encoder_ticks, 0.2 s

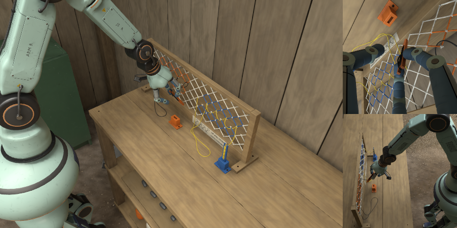R joints 9 18 123 -14 7 -5, 496 -86 994, 44 -11 -89, 89 20 41, 30, tips 0 -35 147, 14 6 148, -16 7 149. Torso joints 308. Base. Camera -58 -832 1742, 44 59 -68, 80 -60 -1
2145,2251,3452,1890,2128,1992,30,0,-35,147,14,6,148,-16,7,149,308,0,0,2048

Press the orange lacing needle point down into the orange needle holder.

2140,2319,3296,1980,2385,1953,15,0,-36,147,7,5,145,-9,5,146,308,0,0,2048
